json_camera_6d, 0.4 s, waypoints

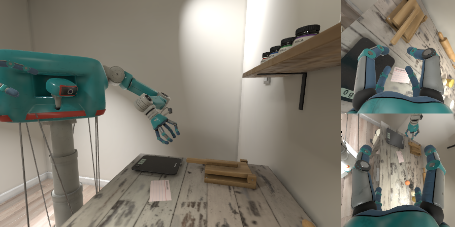R -398 -52 393, 60 51 62, 69 6 -72, 126, tips 0 -73 123, 72 0 123, 0 72 123, -72 0 123. L 7 112 727, 64 76 -7, 73 -64 -25, 54, tips 0 34 123, 34 0 123, 0 -34 123, -34 0 123. Camera 1273, 0 -99 -14
{"right": {"position": [-0.398, -0.052, 0.393], "rotation": [0.406, -0.857, 0.316, 0.690, 0.061, -0.721], "gripper": 0.126, "thumb": [0.000, -0.073, 0.123], "index": [0.072, 0.000, 0.123], "middle": [0.000, 0.072, 0.123], "ring": [-0.072, 0.000, 0.123]}, "left": {"position": [0.007, 0.112, 0.727], "rotation": [0.238, -0.106, 0.966, 0.731, -0.636, -0.250], "gripper": 0.054, "thumb": [0.000, 0.034, 0.123], "index": [0.034, 0.000, 0.123], "middle": [0.000, -0.034, 0.123], "ring": [-0.034, 0.000, 0.123]}}

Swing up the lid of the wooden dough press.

{"right": {"position": [-0.398, -0.051, 0.394], "rotation": [0.406, -0.857, 0.317, 0.690, 0.061, -0.721], "gripper": 0.126, "thumb": [0.000, -0.073, 0.123], "index": [0.072, 0.000, 0.123], "middle": [0.000, 0.072, 0.123], "ring": [-0.072, 0.000, 0.123]}, "left": {"position": [0.067, 0.200, 0.735], "rotation": [0.229, -0.108, 0.967, 0.733, -0.635, -0.245], "gripper": 0.055, "thumb": [0.000, 0.034, 0.123], "index": [0.034, 0.000, 0.123], "middle": [0.000, -0.034, 0.123], "ring": [-0.034, 0.000, 0.123]}}
